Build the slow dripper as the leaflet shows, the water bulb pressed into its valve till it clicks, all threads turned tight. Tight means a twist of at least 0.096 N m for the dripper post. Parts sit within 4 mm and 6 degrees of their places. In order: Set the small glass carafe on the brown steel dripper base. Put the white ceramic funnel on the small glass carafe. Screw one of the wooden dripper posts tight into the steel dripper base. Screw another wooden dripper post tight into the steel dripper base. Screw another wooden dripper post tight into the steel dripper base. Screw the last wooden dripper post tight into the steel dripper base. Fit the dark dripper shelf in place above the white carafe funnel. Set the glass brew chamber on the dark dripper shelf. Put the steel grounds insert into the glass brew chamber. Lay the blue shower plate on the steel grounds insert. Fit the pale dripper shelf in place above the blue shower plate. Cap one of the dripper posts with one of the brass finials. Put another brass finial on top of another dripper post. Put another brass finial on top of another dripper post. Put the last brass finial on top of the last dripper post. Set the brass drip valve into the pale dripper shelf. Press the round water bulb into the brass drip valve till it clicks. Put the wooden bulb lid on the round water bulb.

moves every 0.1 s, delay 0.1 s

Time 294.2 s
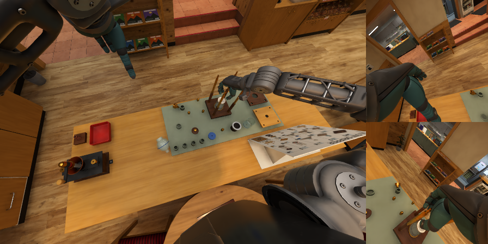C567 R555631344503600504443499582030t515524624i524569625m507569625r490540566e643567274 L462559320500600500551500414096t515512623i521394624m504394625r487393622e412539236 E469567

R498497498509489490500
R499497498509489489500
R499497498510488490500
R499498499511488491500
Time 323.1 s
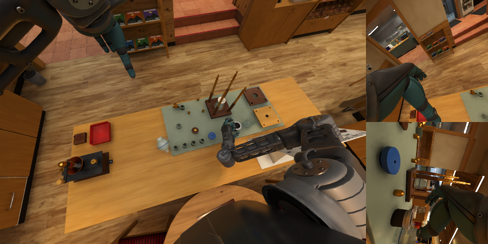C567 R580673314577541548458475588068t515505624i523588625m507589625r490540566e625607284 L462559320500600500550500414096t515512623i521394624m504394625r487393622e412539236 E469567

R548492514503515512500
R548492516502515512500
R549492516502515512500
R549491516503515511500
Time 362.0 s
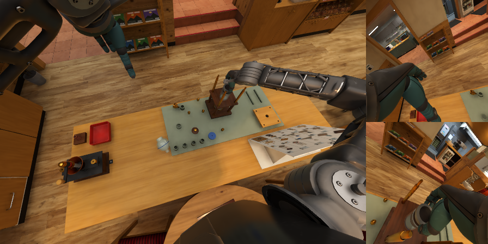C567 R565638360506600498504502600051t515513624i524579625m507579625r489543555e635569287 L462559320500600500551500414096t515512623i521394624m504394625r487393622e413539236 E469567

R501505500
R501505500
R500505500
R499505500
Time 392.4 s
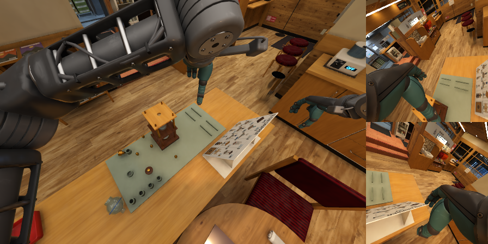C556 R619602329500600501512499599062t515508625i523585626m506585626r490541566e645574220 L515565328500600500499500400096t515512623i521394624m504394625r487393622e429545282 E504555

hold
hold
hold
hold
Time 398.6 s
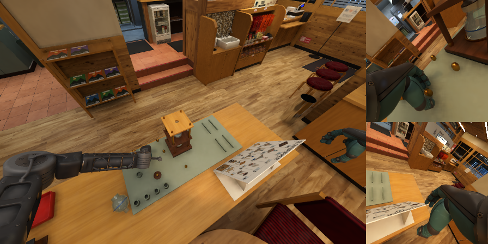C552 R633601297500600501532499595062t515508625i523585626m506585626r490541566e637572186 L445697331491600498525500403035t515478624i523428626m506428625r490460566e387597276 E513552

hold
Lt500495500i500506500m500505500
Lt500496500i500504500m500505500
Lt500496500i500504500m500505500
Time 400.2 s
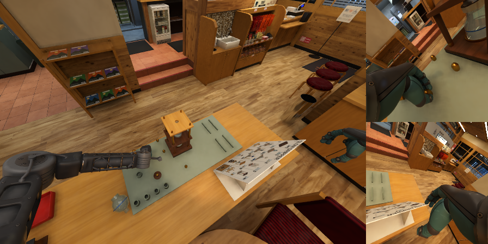C552 R633601297500600501532499595062t515508625i523585626m506585626r490541566e637572186 L445697331491600497525500403010t516467624i524443625m507441625r490460562e387596276 E513552

L502457502
L503448503500501500500m499505498r500500497e487477496
L506444505500503500500e489476497
L508445507500504500500t500490497m499506497r499499498e492478498
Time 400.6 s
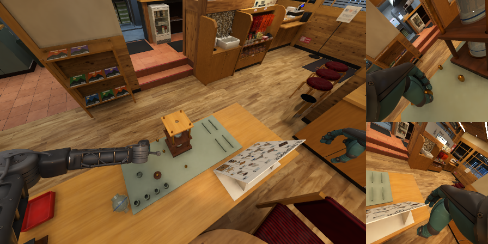C551 R632600299500600501532499595062t515508625i523585626m506585626r490541566e635571188 L444677334492600498524500403011t515467624i523443625m506441626r491459558e380589277 E513552

L512446509500504500500t501489497i499505499m500507497e495480500
L515446511500505500500t501488496i499505498r500499499e500481503
L517448513499506500500r500499499
L519449515500507500500t500488496r500499499
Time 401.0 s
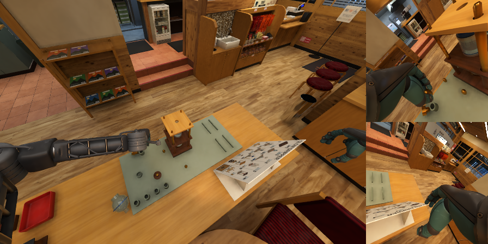C552 R633601297500600501532499595062t515508625i523585626m506585626r490541566e637572186 L451654336492600499517500401010t516467624i523443625m506441625r490458557e379580274 E513552

L521451517500508500500t500492498i500503499m500505498r500499499
L523452518500509500500e512482511
L524452519500509500500
L525453520500509500500
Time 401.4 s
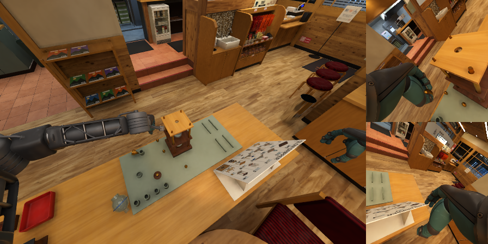C552 R633601297500600501532499595062t515508625i523585626m506585626r490541566e637572186 L460634343491600500505500400010t516467624i524443625m507441626r490457556e383574277 E513552

L528458521500509500500
L532463524500510500500
L538473529500511500500e534487519
L542485532500511500500
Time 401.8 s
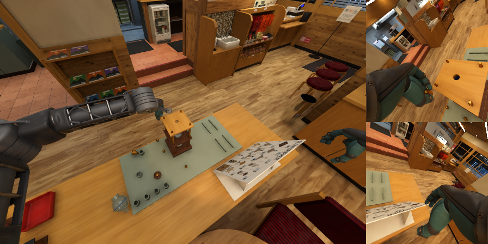C551 R632600299500600501532499595062t515508625i523585626m506585626r490541566e635572188 L471616355491600501490500400010t516467624i524443625m507441626r490457556e390567286 E513552

L543497533501510500500
L543505533501509500500t500490497m499506497
L539511530500508500500t500488497i499504499m499507497
L533513526500507500500
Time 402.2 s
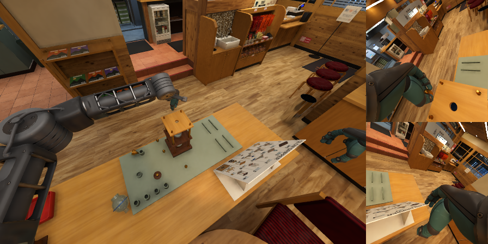C552 R633601297500600501532499595062t515508625i523585626m506585626r490541566e637572186 L491615367491600502476499403010t516467624i524443625m506441625r490457556e410566292 E513552

L521517517501504500500
L510520508501502499500t500489496
L503514503
hold
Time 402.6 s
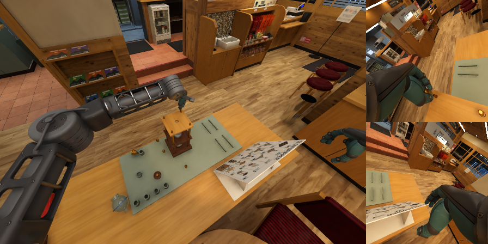C552 R633601297500600501532499595062t515508625i523585626m506585626r490541566e637572186 L499622373492600502471499404009t516466624i524443625m506441626r490457556e421570295 E513552

hold
hold
hold
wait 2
L500502500
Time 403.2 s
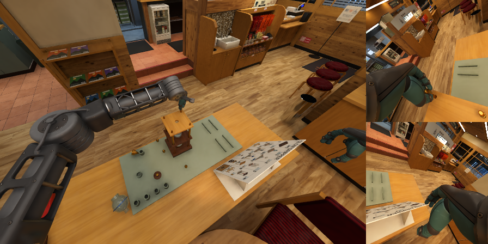C552 R633601297500600501532499595062t515508625i523585626m506585626r490541566e637572186 L499622373492600503471500404009t516466624i524443625m506441626r490457556e421571295 E513552

L500504499
L500505499
L500505499e502498501
L500506500
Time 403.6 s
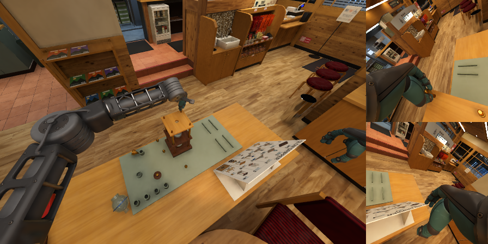C552 R633601297500600501532499595062t515508625i523585626m506585626r490541566e637572186 L499624373492600503471500404009t516466624i524443625m506441626r490457556e421572295 E513552

L501505500
L500506500
L500505500
L500506500
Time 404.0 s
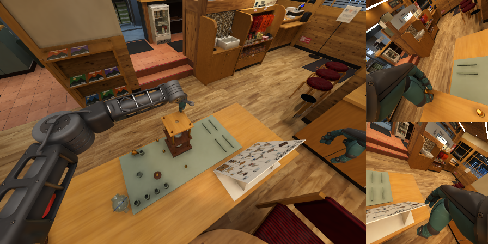C551 R632600299500600501532499595062t515508625i523585626m506585626r490541566e635572188 L498626375492600503470500404009t516466624i524443625m506441626r490457556e420571297 E513552

L500506500
L500505500t499489497m500508496
L500505500
L500504500
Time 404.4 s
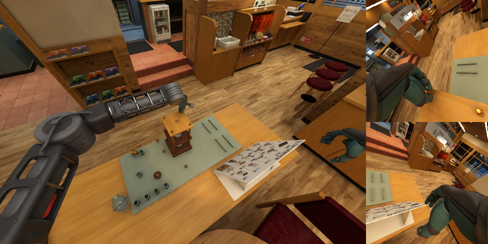C551 R632600299500600501532499595062t515508625i523585626m506585626r490541566e635572188 L498628375492600502471500404009t516466624i524444625m506441625r490457556e420573297 E513552

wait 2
Lt500494498i500501499m500504498
Lt501500500i500499500m500500501
Lt500502500i500498500m500498500
L500499500t500504500i500496500m500496500
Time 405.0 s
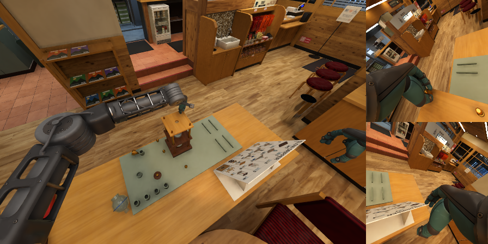C551 R632600299500600501532499595062t515508625i523585626m506585626r490541566e635572188 L498629375492600503471500404011t516468624i524444625m506441625r490457556e420573297 E513552

L500487500t499510500i501487500m500489499r500501502
L500474498t499510500i500486500m500488499r500501505
L501468490500501500500t500506500m500492500r500501506
L502470479500503501500r500501506
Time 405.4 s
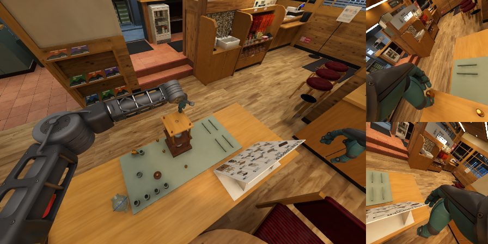C551 R632600299500600501532499595062t515508625i523585626m506585626r490541566e635571188 L498624375492600503471500404030t515476624i524432625m506430625r490458558e420571297 E513552

L503470466500505500500r500501505e482484496
L504471457500506500500m500501500r500501504e479482494
L504477451500507500500e478486493
L505485448499507500500e479492493
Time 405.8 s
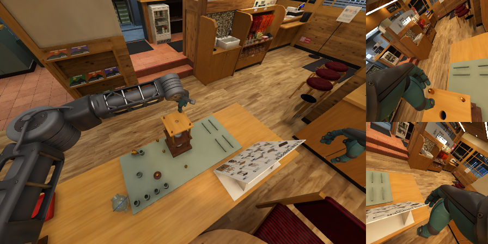C551 R632600299500600501532499595062t515508625i523585626m506585626r490541566e635572188 L499611362492600504465501406035t515478624i524428625m506428625r490459565e412564295 E513552

L505501449499507500500e481499494
L504518453499508500500e486507496
L504535458499508500500e489512497
L504542464499507500500
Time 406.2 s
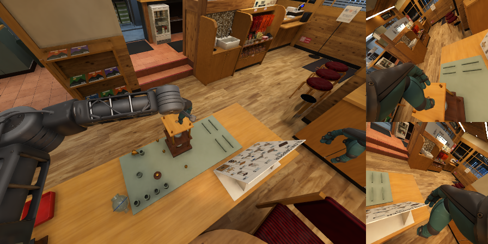C551 R632600299500600501532499595062t515508625i523585626m506585626r490541566e635571188 L501611341492600505455501411035t515478624i524428625m506428625r490460566e404564293 E513552

L503547468499506500500
L503548470500506500500
L502551473500507500500
L502552477500507500500e500521499
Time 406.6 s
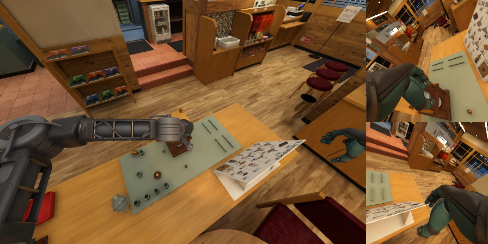C552 R633601297500600501532499595062t515508625i523585626m506585626r490541566e637572186 L503630324492600505447500415035t515478624i524428625m506428625r490460566e403573289 E513552

L501553482500507500500e502520499
L502554486500507500500
L501556490500506500500
L501557493500506500500
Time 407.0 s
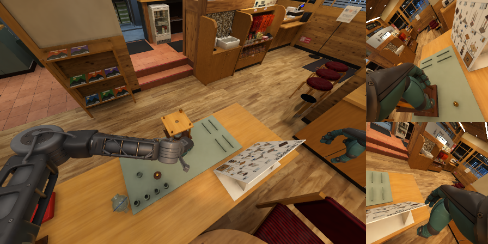C551 R632600299500600501532499595062t515508625i523585626m506585626r490541566e635571188 L503652319493600506438500422035t515478624i524428625m506428625r490460566e402582291 E513552

L500556497500506500500e506525497
L500554499500506499500e507522497
L500545500500505499500
L500533500500504500500
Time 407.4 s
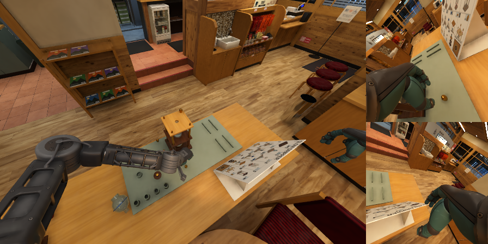C551 R632600299500600501532499595062t515508625i523585626m506585626r490541566e635571188 L503676317494600506431500427035t515478624i524428625m506428625r490460566e405593290 E513552

L500517500
L500505501
hold
hold
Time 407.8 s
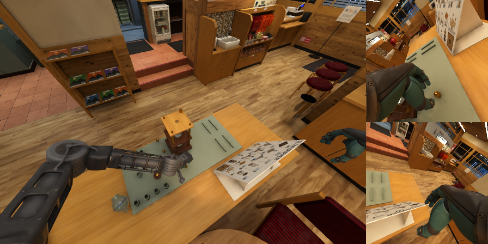C551 R632600299500600501532499595062t515508625i523585626m506585626r490541566e635572188 L503685317494600507429500430035t515478624i524428625m506428625r490460566e406597289 E513552

hold
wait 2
L502507499
L504515499
R500500500 L505520498
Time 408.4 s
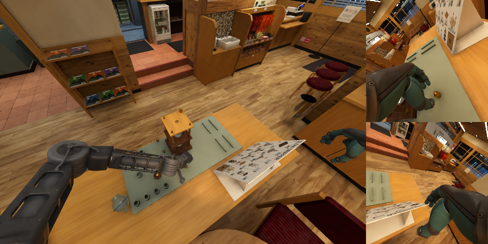C551 R632600299500600501532499595062t515508625i523585626m506585626r490541566e635572188 L504687317494600506429500430035t515478624i524428625m506428625r490460566e407598289 E513552

L504520500
L502519500
L501516500
L500509499
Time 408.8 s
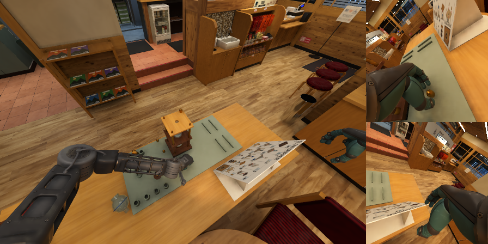C551 R632600299500600501532499595062t515508625i523585626m506585626r490541566e635572188 L505695317494600506429500430035t515478624i524428625m506428625r490460566e410603288 E513552

L500503500
Le501497502
hold
hold
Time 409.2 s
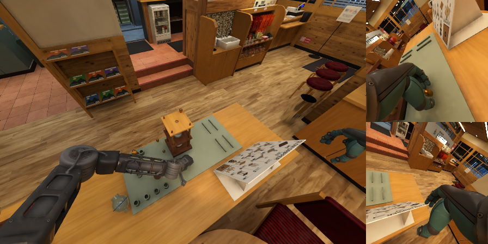C551 R632600299500600501532499595062t515508625i523585626m506585626r490541566e635572188 L505697317494600507429500430035t515478624i524428625m506428625r490460566e411604288 E513552

Lt500496500i500503500m500505500
hold
Lt500496500m500505500
Lt500496500i500503500m500505500
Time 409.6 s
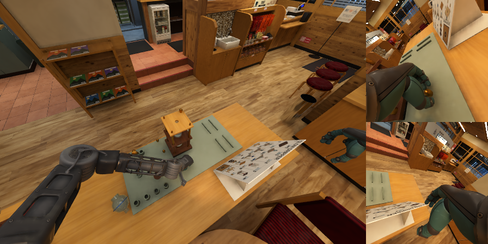C552 R633601297500600501532499595062t515508625i523585626m506585626r490541566e637572186 L506697314494600506429500430028t515475624i524430625m506433625r490460566e412605286 E513552

Lm500505500
Lt500497500i500503500m500505500
Lt500496500i500503500m500505500
Li500503501m500505500
